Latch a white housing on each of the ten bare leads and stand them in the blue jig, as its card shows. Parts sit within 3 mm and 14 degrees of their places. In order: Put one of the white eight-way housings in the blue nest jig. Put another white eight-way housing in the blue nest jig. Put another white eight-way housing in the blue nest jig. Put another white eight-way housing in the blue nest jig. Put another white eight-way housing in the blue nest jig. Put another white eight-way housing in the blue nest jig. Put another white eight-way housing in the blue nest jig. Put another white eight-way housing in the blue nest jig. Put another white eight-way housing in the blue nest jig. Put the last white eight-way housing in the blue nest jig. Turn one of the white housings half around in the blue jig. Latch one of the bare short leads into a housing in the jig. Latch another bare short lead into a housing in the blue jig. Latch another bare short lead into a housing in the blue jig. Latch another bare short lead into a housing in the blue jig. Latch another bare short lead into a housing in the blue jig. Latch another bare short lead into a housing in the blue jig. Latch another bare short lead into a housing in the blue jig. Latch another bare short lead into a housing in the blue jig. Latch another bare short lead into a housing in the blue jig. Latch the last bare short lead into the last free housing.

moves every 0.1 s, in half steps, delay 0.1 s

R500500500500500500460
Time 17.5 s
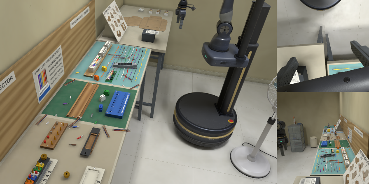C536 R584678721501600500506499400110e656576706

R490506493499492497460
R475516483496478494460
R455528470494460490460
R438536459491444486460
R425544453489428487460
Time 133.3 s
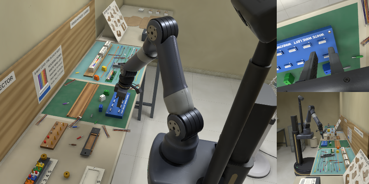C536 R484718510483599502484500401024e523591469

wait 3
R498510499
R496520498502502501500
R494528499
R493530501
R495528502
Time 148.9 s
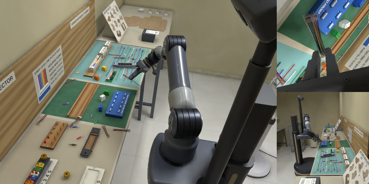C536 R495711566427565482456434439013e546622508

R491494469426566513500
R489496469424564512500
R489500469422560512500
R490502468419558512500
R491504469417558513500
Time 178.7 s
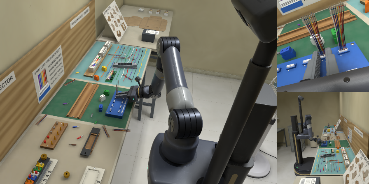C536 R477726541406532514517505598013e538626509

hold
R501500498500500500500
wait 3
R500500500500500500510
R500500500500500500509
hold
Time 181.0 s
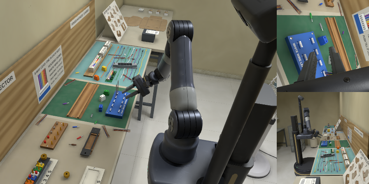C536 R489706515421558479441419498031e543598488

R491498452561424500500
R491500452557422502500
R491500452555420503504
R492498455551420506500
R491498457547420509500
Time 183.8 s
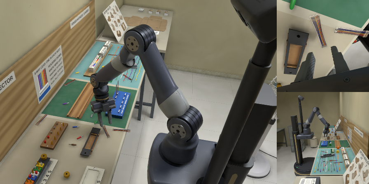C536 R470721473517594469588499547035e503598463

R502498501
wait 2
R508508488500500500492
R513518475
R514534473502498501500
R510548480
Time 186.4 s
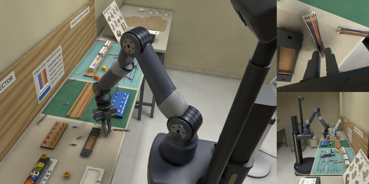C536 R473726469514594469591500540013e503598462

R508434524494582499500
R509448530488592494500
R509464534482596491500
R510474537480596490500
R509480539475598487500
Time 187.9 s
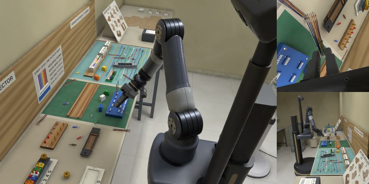C536 R480710499432564463455425452013e534597484

R509500539437576495500
R510500541434576497500
R509500543431574498500
R509502543430570500500
R511504544430570505500
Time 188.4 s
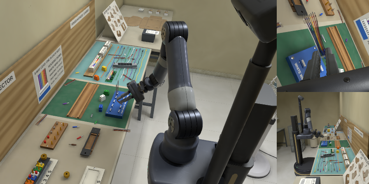C536 R483710511415549482448425541013e540602491

R512506547427570507500
R512510551425566511500
R511518553425562515500
R507528553426560518500
R486536549435548516500
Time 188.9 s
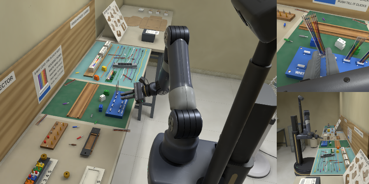C536 R485715525407536508499476597013e543611500

R465540543450534515500
R453530525473516509500
R456518511492506503500
R474506502
hold
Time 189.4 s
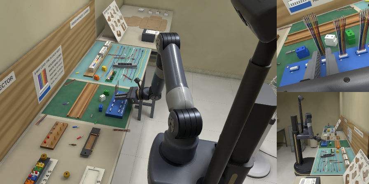C536 R476722532407533515516500599013e535619505

hold
hold
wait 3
R504504505504500500500
R506510510507500499500
R504512509510500498500
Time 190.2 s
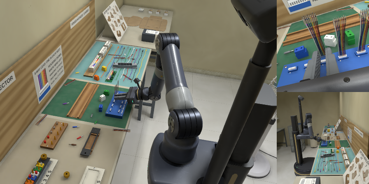C536 R476723533407532516516497599013e536621505

R502510505510500498500
R499506502507500499500
R498506499
hold
hold
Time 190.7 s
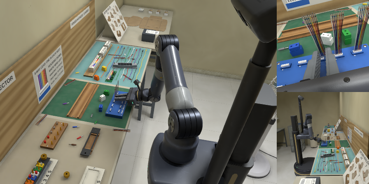C536 R476725534407532518516492598013e535622507

hold
R500500496
R501500494
R499500493
R496500494
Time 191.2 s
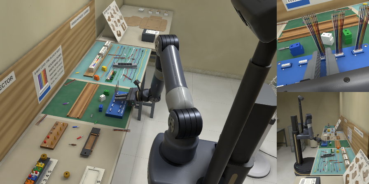C536 R476725533407532518516492598013e535622506

R496500494
R496500494
R498500495
R498500495
hold
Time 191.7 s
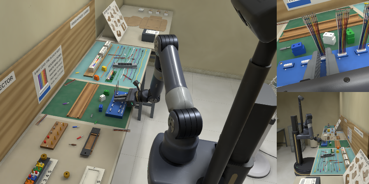C536 R476725532407532518516492598013e534622506

hold
hold
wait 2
R498500499
hold
hold
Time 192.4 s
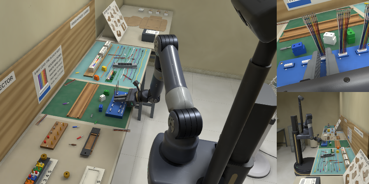C536 R476725532407532518516492598013e534622506

R499500497
R500502496
R501502494
hold
R499502497496500500500
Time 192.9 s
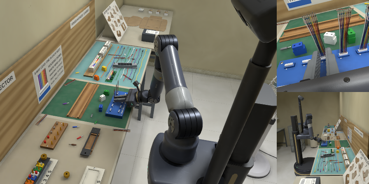C536 R476725531407532518516492598013e534622506

R498502499490498502500
R500502500487498503500
R501502498487500503500
R501502498490500502500
hold
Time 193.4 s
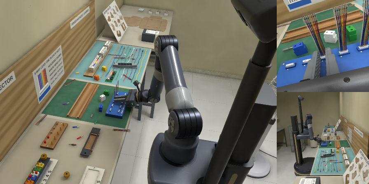C536 R476726531406532515516501599013e535624507

hold
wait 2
R499500497
R499502497
R499504497
R501506498
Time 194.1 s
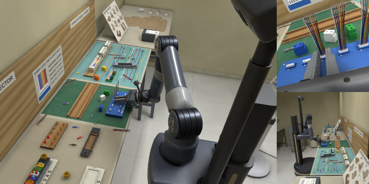C536 R476726531406531514516503599013e535624507

hold
hold
R499506497
hold
hold
R500500500500500500500
hold
hold
hold
R501500498500500500500
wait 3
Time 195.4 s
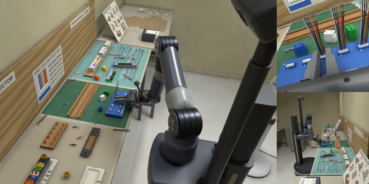C536 R476726531406530514515503599013e535625508

R500500500500500500510
R500500500500500500509
hold
hold
R505496496501500498500
R522490491500500496500
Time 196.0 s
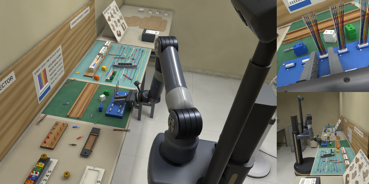C536 R476726532406531514515503599022e535624507

R540476484502500492500
R546444476511494488500
R540416466520484483500
R523402460532472478500
R500402453542460475503
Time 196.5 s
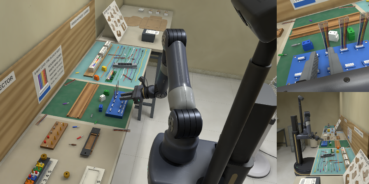C536 R486712526409540510507491599022e543604494

R457428448550442474500
R421454448552428473505
R404480455552424473500
R399494459554422474503
R401500460555424477500
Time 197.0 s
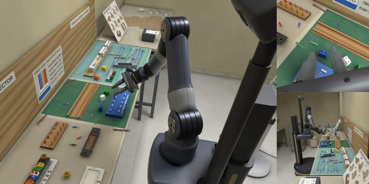C536 R469698513424562483446453570033e531592477

R399500459558424478500
R401500460559426481500
R398502461560426484500
R395510464559428486500
R393518467558430487503
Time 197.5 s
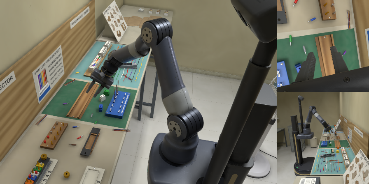C536 R441699502453586480415450486033e513594467

R391530475557434489500
R394542484554440492500
R395554489551446493500
R400560493547452495500
R410558496539460498500
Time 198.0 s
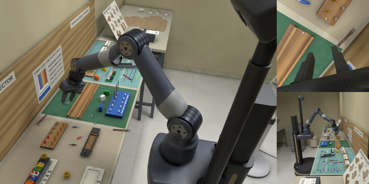C536 R411710496466594504440482422036e491608461

R424550499529470501500
R444540500521480502500
R463528501514488503500
R482512500
R497502501
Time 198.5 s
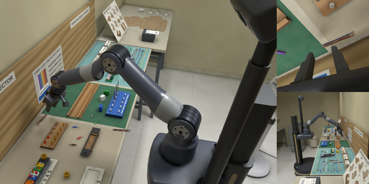C536 R394722495463592517459500409036e481620459

R504500502
R504500502500500500500
R499500502500500500464
R484500501499500502500
R466506500501500503500
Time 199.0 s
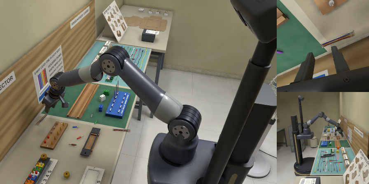C536 R393722495463591517459500409030e480621459

R456524502
R461540502501498503500
R477546502
R493542501
R500530500
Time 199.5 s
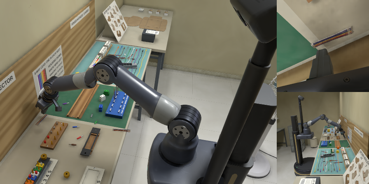C536 R384731496462591517460500409000e474634460

R500516500
hold
R503502499
hold
hold
R512504506
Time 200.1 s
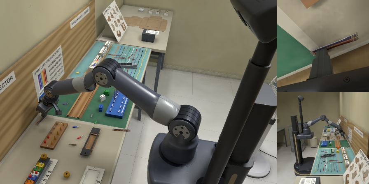C536 R384734496461590517460500409000e474635460

R520504515
R524506519
R521506520
R523506521
R526506520
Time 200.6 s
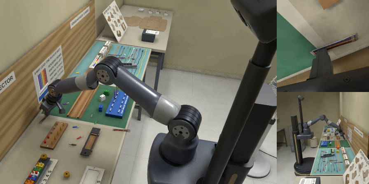C536 R388734500461590517460500408000e476633463

R526506520
R523506521
R523506521
R522506518
R520506515
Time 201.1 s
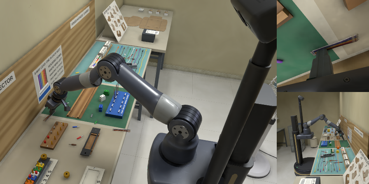C536 R393734505461590517460500408000e478631465

R516506513
hold
R507502504
R504480500497506496500
R505456498495516497518
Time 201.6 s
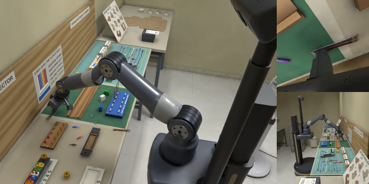C536 R395733507462591517458499409000e479629466

R501434494488540496500
R502430488483568494536
R504440475485586494500
R504454462491594495500
R504476453498588495500
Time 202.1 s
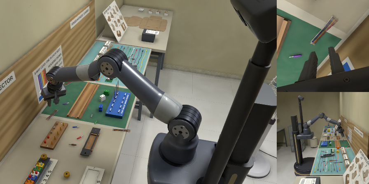C536 R395718501480595525413494452034e478624459

R503498450503576495500
R504514457505558494500
R503518472505540494500
R503514486504520497500
hold
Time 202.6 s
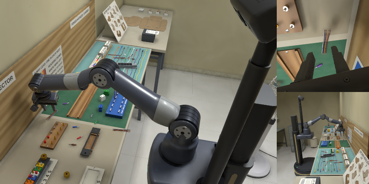C536 R396720492499594534400500497036e472632451

hold
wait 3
R504498502
hold
hold
hold
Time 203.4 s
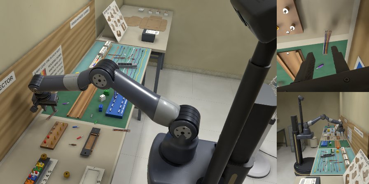C536 R396720492499594534400500497036e472631451

R502502517500508500491
R503508533500518500500
R504514549500532500500
R504518558499544502500
R507534553499534502500
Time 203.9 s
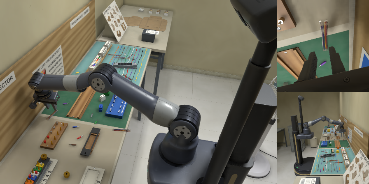C536 R396723502506594533402500520027e470643457

R505548539500516500500
R502548521
R501542507
R500528500
R500518500
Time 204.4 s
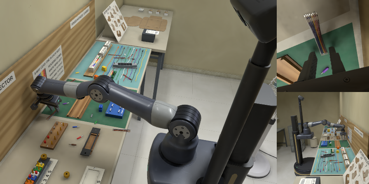C536 R397735507509594533404500527027e468657460

R502506501
hold
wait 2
R504502502500498500473
hold
hold
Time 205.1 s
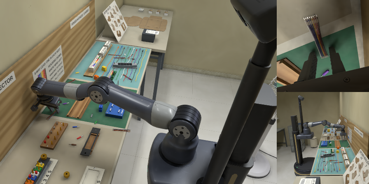C536 R397735507509594533403500526024e468657460

hold
R500502500
hold
R503498499
R510478494501498498500
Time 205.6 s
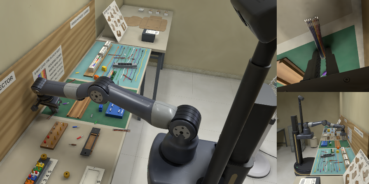C536 R397735507509594533403500526013e468657460

R517450484500494496500
R522424462503482490500
R528414440505468482500
R530410423507456477500
R531412414509448473500
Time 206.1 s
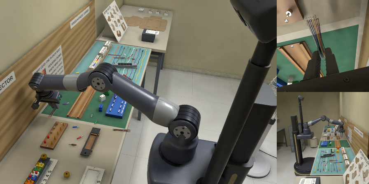C536 R403716495512591539401511503013e472632452

R533422405511442470500
R535436397512438468500
R538458391514432464500
R539472385515426458500
R539488385517426455500
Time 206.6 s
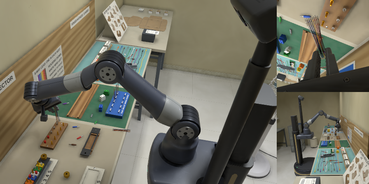C536 R412701467509582557425543450013e481611431

R539496385518424453500
R539500385521418450500
R539498385523418451500
R538498387526418450500
R538500387529416452500
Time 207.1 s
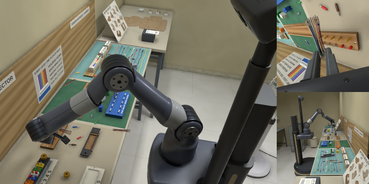C536 R423701435492566574503575434013e489605410

R538500387531416453500
R539498390533420454500
R540500388539420455500
R538500387542420458500
R539500385543420461500
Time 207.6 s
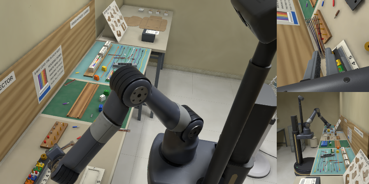C536 R433701404456550575569572493013e500603390

R540498383543422464500
R542498380546422467500
R542500380545426474500
R540504379545432478500
R539510381542436484500
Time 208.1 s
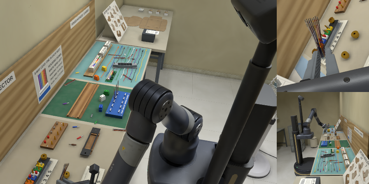C536 R445701371423539550563537568013e514604375

R538518382540440487500
R539524385537444490500
R534530394530454493500
R531532406525462495500
R524528427517472498500
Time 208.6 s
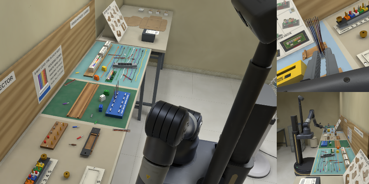C536 R455708341409535521524505597013e523611363

R517520450510480498500
R508508475504490500500
R503500495
hold
hold
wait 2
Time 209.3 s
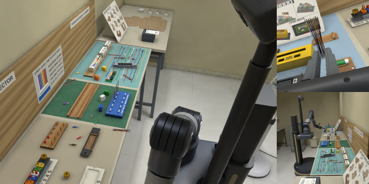C536 R457711334407534514515500599013e525614360

R498498504
hold
hold
R501500503
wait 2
B500497500
B500491500
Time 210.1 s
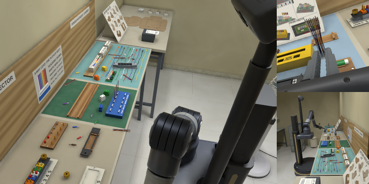C536 R457711334407534515515500599013e525614360

B500485500
B500479500
B500473500
B500467500
B500462500
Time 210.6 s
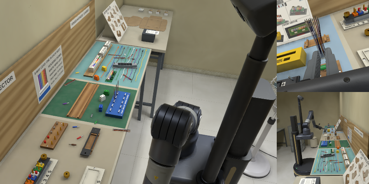C536 R459711347407534515516500599013e527614373

B500456500
B500452500
B500448499
B501443499
B501440500
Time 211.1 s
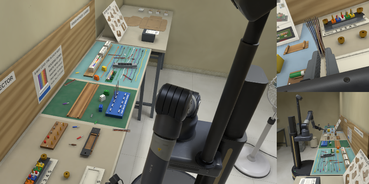C536 R463711374407534515516500599013e531614400

B500436500
B500434500
B500431500
B501429500
B500428499
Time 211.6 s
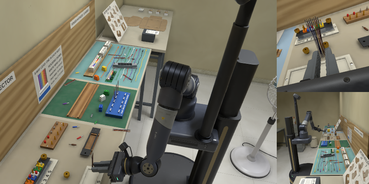C536 R468711411407534515516500599013e536614436

B500428499
B500427500
B501427500
B500429499
B500430499
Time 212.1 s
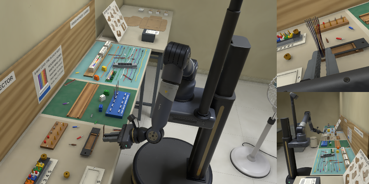C536 R474711450407534515516500599013e542614476

B500431500
B501434500
B500437500
B500441500
B500443500
